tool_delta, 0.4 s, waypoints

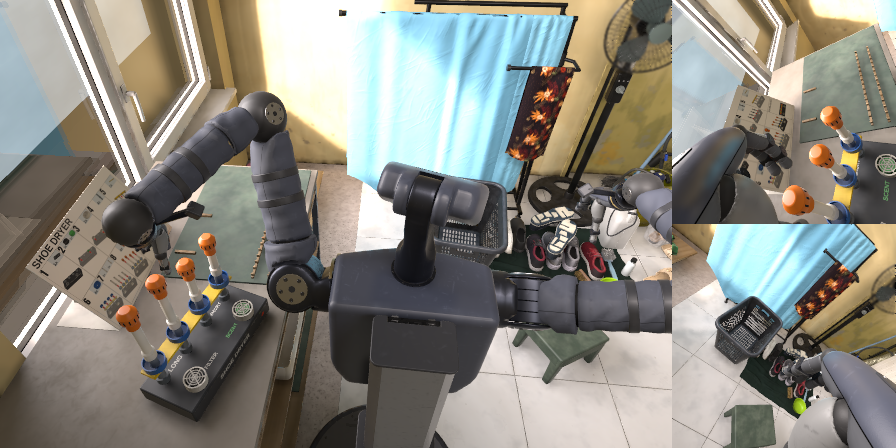R 632 814 836, 0 100 0, 12 0 99, 96, tips 15 -12 123, 21 106 124, 4 106 125, -13 107 122, -28 104 102. L -356 679 610, 0 100 0, 37 0 -93, 52, tips 16 -13 124, 23 -80 126, 6 -81 125, -10 -40 65, -21 -39 59. Base. Camera 1113, -1 70 72, 100 1 0

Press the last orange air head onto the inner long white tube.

R500500500 L530523491500501500499t500500500i500500500m500500500r500500500l500500501 B500500500
